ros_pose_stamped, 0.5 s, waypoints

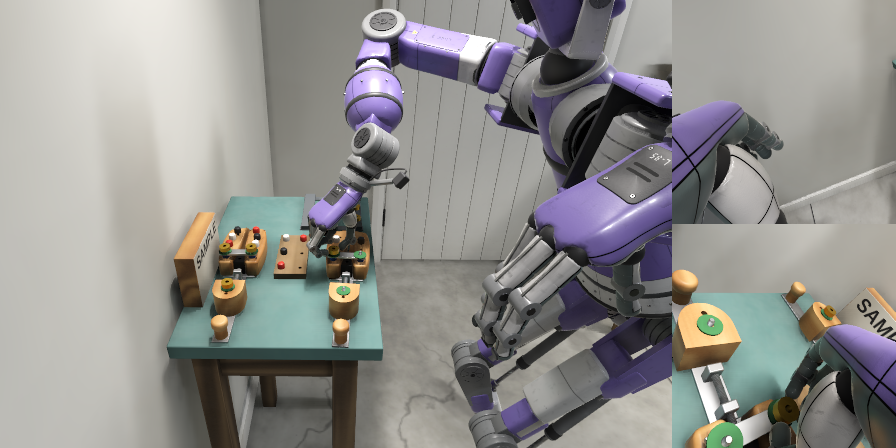R 451 -33 52, 0 -1 -100, 83 56 -1, 13, tips 18 27 107, 17 67 108, 7 44 74, -10 40 66. L 269 440 332, 0 0 -100, -98 -18 0, 96, tips 15 12 123, 21 -106 124, 4 -106 125, -13 -107 122. Base. Camera 438 709 573, 1 -85 -52, -100 -1 0
right_pose: {position: {x: 0.4506, y: -0.0330, z: 0.0517}, orientation: {x: 0.467, y: 0.884, z: -0.006, w: 0.002}}
right_gripper: {position: 0.0134}
right_thumb: {thumb_x: 0.0176, thumb_y: 0.0269, thumb_z: 0.1066}
right_index: {index_x: 0.0173, index_y: 0.0668, index_z: 0.1078}
right_middle: {middle_x: 0.0066, middle_y: 0.0439, middle_z: 0.0736}
right_ring: {ring_x: -0.0097, ring_y: 0.0402, ring_z: 0.0663}
left_pose: {position: {x: 0.2691, y: 0.4403, z: 0.3324}, orientation: {x: 0.767, y: -0.642, z: -0.001, w: 0.001}}
left_gripper: {position: 0.0960}
left_thumb: {thumb_x: 0.0151, thumb_y: 0.0120, thumb_z: 0.1231}
left_index: {index_x: 0.0211, index_y: -0.1057, index_z: 0.1242}
left_middle: {middle_x: 0.0040, middle_y: -0.1062, middle_z: 0.1253}
left_ring: {ring_x: -0.0125, ring_y: -0.1069, ring_z: 0.1215}
base: {forward: 0.0000, left: 0.0000, turn_left: 0.000}

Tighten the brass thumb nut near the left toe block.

right_pose: {position: {x: 0.4528, y: -0.0311, z: 0.0528}, orientation: {x: 0.243, y: 0.970, z: -0.002, w: 0.001}}
right_gripper: {position: 0.0135}
right_thumb: {thumb_x: 0.0178, thumb_y: 0.0271, thumb_z: 0.1067}
right_index: {index_x: 0.0174, index_y: 0.0672, index_z: 0.1077}
right_middle: {middle_x: 0.0066, middle_y: 0.0433, middle_z: 0.0729}
right_ring: {ring_x: -0.0097, ring_y: 0.0402, ring_z: 0.0664}
left_pose: {position: {x: 0.2693, y: 0.4408, z: 0.3320}, orientation: {x: 0.767, y: -0.642, z: -0.002, w: 0.001}}
base: {forward: 0.0000, left: 0.0001, turn_left: 0.000}
